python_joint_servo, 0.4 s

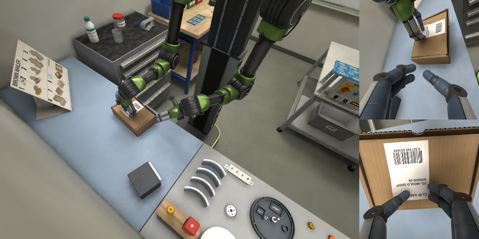R joints -7 9 93 -40 -106 -89, 509 -236 939, 0 2 -100, 8 100 2, 34, tips 0 -27 145, 12 25 147, -12 25 146. L joints -17 0 109 34 -110 2, 469 -33 1012, 41 -66 -63, -83 2 -56, 14, tips 0 16 145, 12 -15 146, -12 -15 147. Torso joints 750. Base. Camera 829 301 1711, -49 -29 -82, -59 80 7
right.servo_j([-0.116, 0.154, 1.630, -0.699, -1.855, -1.556])
right.gripper.move(0.034)
right.move_thumb(0.000, -0.027, 0.145)
right.move_index(0.012, 0.025, 0.147)
right.move_middle(-0.012, 0.025, 0.146)
left.servo_j([-0.296, -0.005, 1.904, 0.600, -1.912, 0.031])
left.gripper.move(0.014)
left.move_thumb(0.000, 0.016, 0.145)
left.move_index(0.012, -0.015, 0.146)
left.move_middle(-0.012, -0.015, 0.147)
torso.move(0.750)
base.move(0.000, 0.000, 0.000)

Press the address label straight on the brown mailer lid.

right.servo_j([-0.099, 0.252, 1.489, -0.692, -1.817, -1.543])
right.gripper.move(0.014)
right.move_thumb(0.000, -0.012, 0.141)
right.move_index(0.012, 0.014, 0.144)
right.move_middle(-0.012, 0.014, 0.143)
left.servo_j([-0.295, -0.002, 1.901, 0.601, -1.912, 0.031])
left.move_thumb(0.000, 0.017, 0.145)
base.move(0.000, 0.000, 0.001)
